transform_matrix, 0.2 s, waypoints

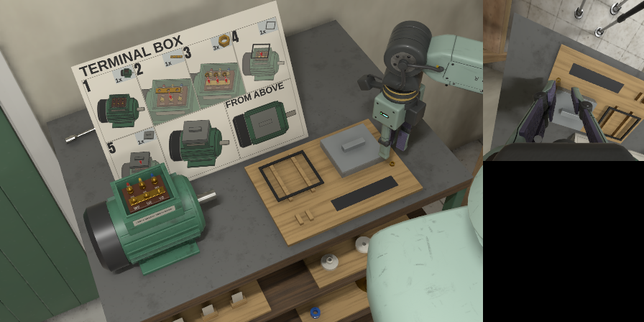R 584 -10 941, -1 0 -100, -59 81 0, 28. Base. Camera -112 332 1855, 62 -4 -78, -17 -98 -8
matrix: -0.810 -0.586 -0.006 0.584 -0.586 0.810 0.000 -0.010 0.004 0.003 -1.000 0.941; gripper: 0.028
base: 0.000 0.000 0.000

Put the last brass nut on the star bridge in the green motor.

matrix: -0.869 -0.495 -0.006 0.585 -0.495 0.869 0.003 -0.020 0.004 0.005 -1.000 0.925
